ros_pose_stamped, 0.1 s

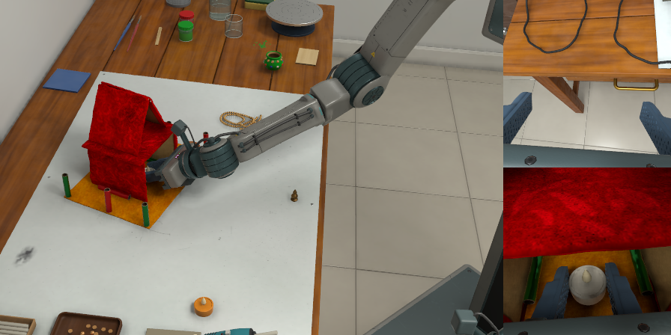R 626 -588 790, 39 -77 -50, -89 -45 0, 36. L 705 250 952, 60 -33 -73, -67 -71 -23, 110. Camera 1249 515 1812, -50 -60 -62, -78 62 4
right_pose: {position: {x: 0.6257, y: -0.5882, z: 0.7898}, orientation: {x: 0.738, y: -0.453, z: 0.426, w: 0.263}}
right_gripper: {position: 0.0359}
left_pose: {position: {x: 0.7053, y: 0.2495, z: 0.9523}, orientation: {x: 0.850, y: -0.380, z: 0.364, w: 0.030}}
left_gripper: {position: 0.1100}

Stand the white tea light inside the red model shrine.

right_pose: {position: {x: 0.6282, y: -0.5926, z: 0.7844}, orientation: {x: 0.738, y: -0.453, z: 0.425, w: 0.263}}
right_gripper: {position: 0.0341}
left_pose: {position: {x: 0.7053, y: 0.2499, z: 0.9521}, orientation: {x: 0.850, y: -0.380, z: 0.365, w: 0.030}}
